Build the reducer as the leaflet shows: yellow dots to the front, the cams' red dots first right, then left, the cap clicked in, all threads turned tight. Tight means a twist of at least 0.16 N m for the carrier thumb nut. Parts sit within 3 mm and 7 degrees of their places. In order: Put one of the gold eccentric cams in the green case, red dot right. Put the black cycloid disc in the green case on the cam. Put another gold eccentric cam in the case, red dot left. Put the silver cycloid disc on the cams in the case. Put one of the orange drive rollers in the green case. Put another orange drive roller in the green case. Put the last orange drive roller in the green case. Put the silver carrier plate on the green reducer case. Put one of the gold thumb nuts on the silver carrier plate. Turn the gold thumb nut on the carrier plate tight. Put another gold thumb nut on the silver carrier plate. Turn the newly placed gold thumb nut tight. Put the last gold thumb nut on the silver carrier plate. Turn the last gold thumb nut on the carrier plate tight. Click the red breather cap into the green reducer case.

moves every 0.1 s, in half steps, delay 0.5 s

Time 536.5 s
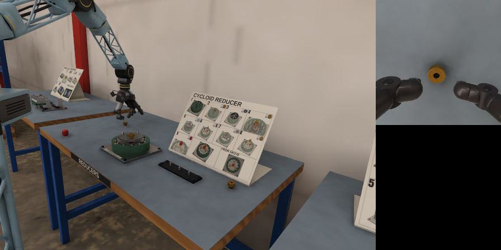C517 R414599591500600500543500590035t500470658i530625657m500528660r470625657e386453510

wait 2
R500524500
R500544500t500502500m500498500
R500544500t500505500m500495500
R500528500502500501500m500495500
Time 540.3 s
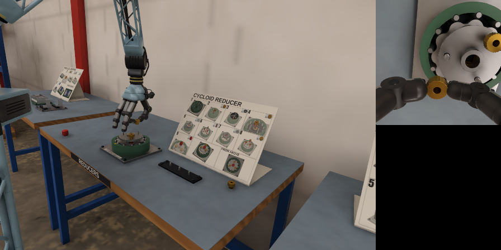C517 R448580509500600500444500417021t500475658i530595677m500519660r470596676e438423436

R498512499
R497524501499500497500
R498524499
R497516501
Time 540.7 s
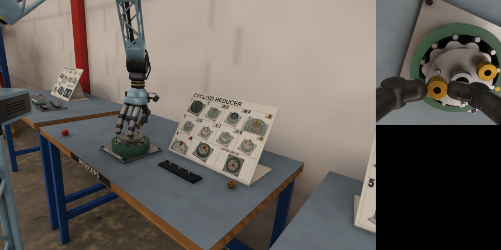C517 R450583504500600500459500409021t500475658i530595677m500519660r470596676e442425431

R499514497
R500512500
hold
hold
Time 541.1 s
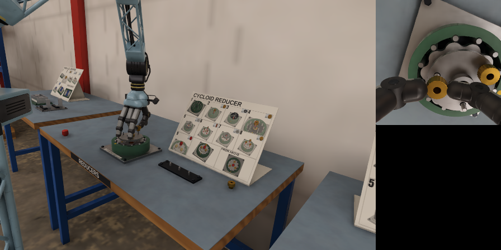C517 R449586504501600499459500409021t500475658i530595677m500519660r470596676e443427433

R500502500500540500500
R500502500500582500500
R499500502500600500500
R499500502500602500500
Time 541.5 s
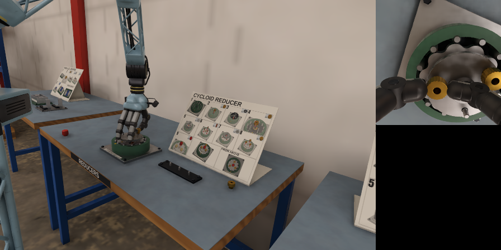C517 R449589504501600499459500409020t500475657i530595677m500519660r470596676e443428435

R500502500501604498500
R500500500501606498500
R500500500500608500500
R502502501500610500500
